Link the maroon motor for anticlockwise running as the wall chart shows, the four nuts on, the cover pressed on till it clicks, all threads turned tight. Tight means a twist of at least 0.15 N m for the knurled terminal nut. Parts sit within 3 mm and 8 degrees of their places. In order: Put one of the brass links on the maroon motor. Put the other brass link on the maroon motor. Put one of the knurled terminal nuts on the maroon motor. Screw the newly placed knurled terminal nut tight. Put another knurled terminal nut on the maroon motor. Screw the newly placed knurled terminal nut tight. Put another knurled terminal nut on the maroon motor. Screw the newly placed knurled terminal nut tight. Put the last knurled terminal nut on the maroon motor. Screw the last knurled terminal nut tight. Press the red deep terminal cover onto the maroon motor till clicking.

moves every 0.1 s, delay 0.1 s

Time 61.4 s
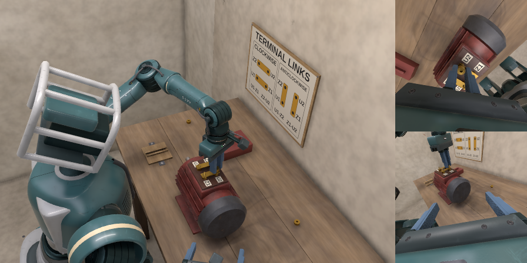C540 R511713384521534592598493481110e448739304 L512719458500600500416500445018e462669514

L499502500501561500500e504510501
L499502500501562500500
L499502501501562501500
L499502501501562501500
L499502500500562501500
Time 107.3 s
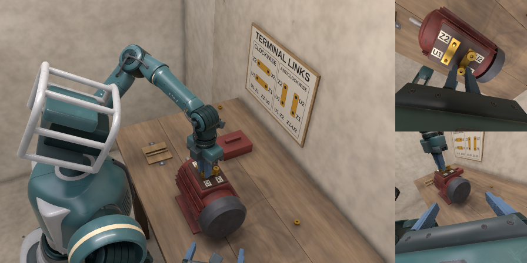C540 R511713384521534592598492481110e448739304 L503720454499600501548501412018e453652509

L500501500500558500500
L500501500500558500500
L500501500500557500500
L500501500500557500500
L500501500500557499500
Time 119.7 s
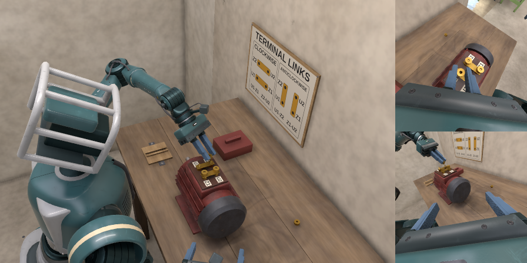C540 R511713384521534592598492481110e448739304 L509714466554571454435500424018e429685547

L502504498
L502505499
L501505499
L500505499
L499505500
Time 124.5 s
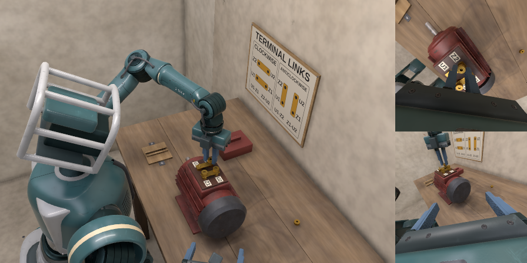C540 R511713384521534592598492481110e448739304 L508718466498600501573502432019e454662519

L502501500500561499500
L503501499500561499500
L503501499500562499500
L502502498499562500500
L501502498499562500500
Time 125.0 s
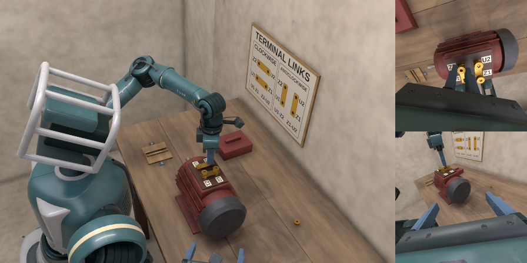C540 R511713384521534592598492481110e448739304 L508718467499600501460501408018e457669521

L501502498499562500504
L501502497499562500500e504510501
L501502497499561500500
L501502497500562500500
L500502497500562500500
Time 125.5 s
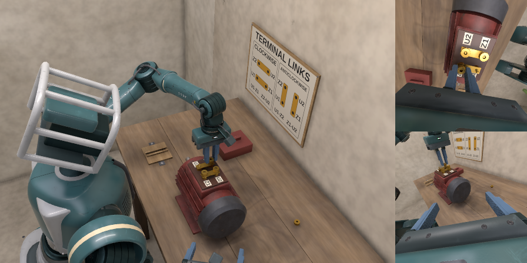C540 R511713384521534592598492481110e448739304 L508718467499600501401499484018e459675522

L500502497499562500500
L500502497499562501500
L500502497499562501500e503507500
L500502497499562500500e499497500
L499502497499562500500
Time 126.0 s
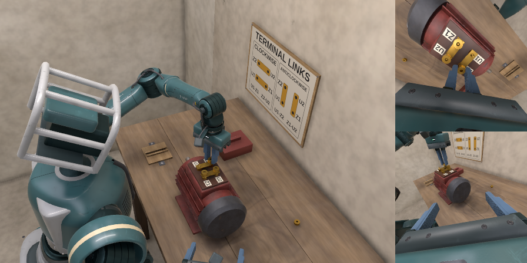C540 R511713384521534592598492481110e448739304 L508718467499600501442499581018e460678522

L499502497500562500500
L499502498500563501500
L499502498500561501511
L499502498500542501500e501503500
L499502498500518500500
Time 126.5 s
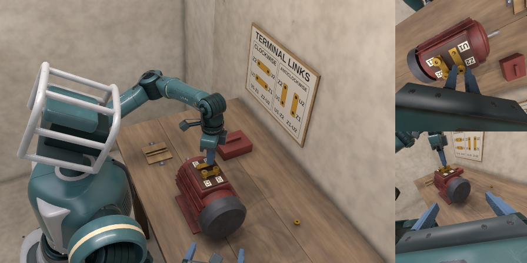C540 R511713384521534592598492481110e448739304 L508718466499600501545500589023e462682522

hold
L500500500500498500500
L500500500500480500500
L500500500500456500500
L500500500500442500500
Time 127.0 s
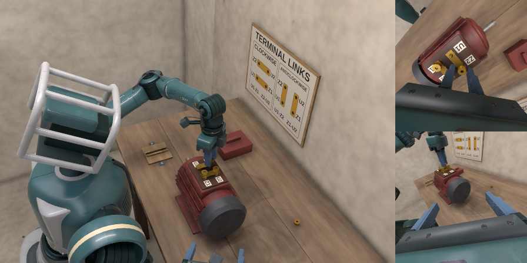C540 R511713384521534592598492481110e448739304 L508718466499600501524499597029e461681522

L501500500500439500500
L501500500500439500500
L500500500499438500500e496490500
L500499500499438500500
L500499500500438500500
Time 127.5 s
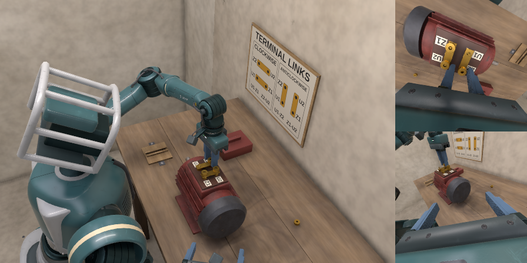C540 R511713384521534592598493481110e448739304 L508718466499600500431499573029e460676522

L500500500500439500500e495486498
L500500500500439500500
L500499500500438500500
L500500500500438500500
L500500500500439500500
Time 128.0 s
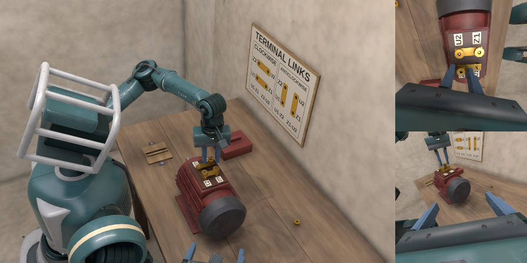C540 R511713384521534592598492481110e448739304 L508718466499600500405499470029e457670521

L500500500500439500500
L500500500500438500500e494484495
L500500500500438500500
L500499500500439500500
L500499500500439500500
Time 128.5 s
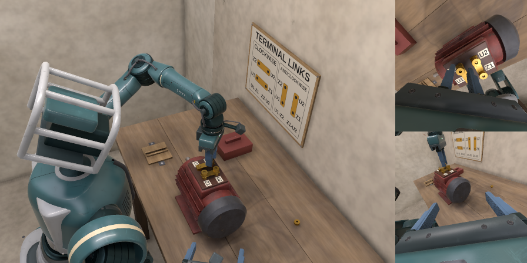C540 R511713384521534592598492481110e448739304 L508718466499600500485500401029e455663519

L500499500500438500500
L500500499500438500500e493483492
L500500500500439500500
L500499500500439500500
L500499500500439500500
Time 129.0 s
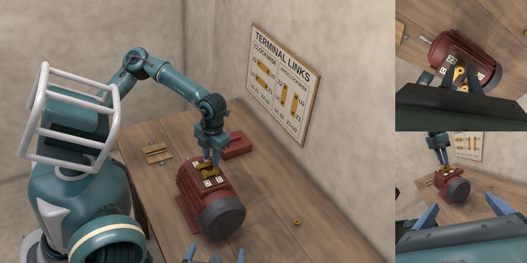C540 R511713384521534592598492481110e448739304 L508718466499600501582501443029e451655515

L501500500500439500500e492483487
L501500500499439500500
L500499500499440500500
L499499500500458500500
L500500500500482500500
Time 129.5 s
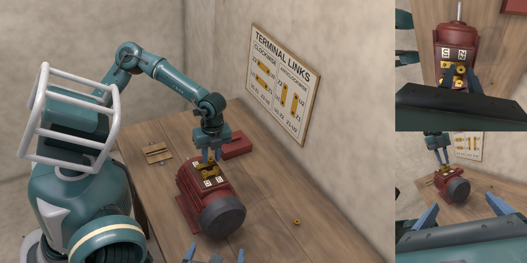C540 R511713384521534592598492481110e448739304 L508718466499600500587501549029e448647508

hold
hold
L500500500500500500484
hold
hold
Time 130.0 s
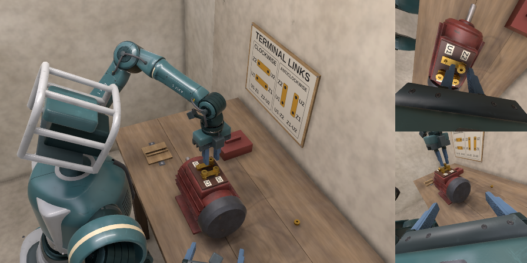C540 R511713384521534592598492481110e448739304 L508718466499600500585501552022e448647508

hold
L500500500500502500500
L500500500500521500492
L500500500501544500500
L500500500501557500500
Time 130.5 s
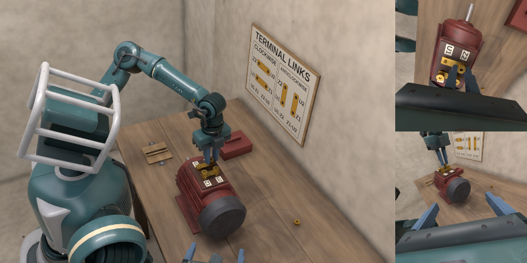C540 R511713384521534592598492481110e448739304 L508718466499600500594501534018e449649510

L500500500500561500504
L501500500500562500500
L501501501500561499500
L502501500500561499500e505514509
L502501500500562499500
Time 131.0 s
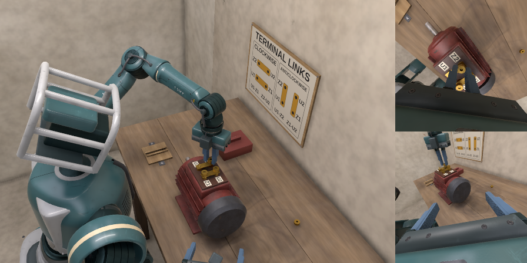C540 R511713384521534592598492481110e448739304 L508718466499600501573502432018e452658517

L503501500500562500500
L503501499500561500500
L503501499499561499500
L503501498499562499500e505513506
L503502498499562499500
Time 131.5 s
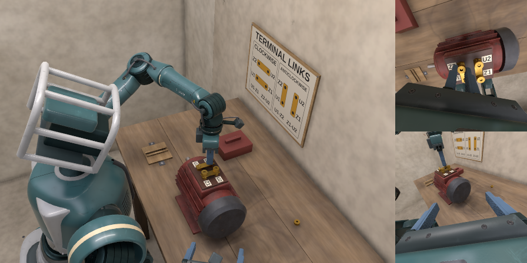C540 R511712384521534592598492481110e448739304 L508718467498600501471501404018e456666520

L503502497499562499500
L503502496499562500500
L502502496499562500500e505512501
L502502496499562500500e504510501
L501502495499562500500
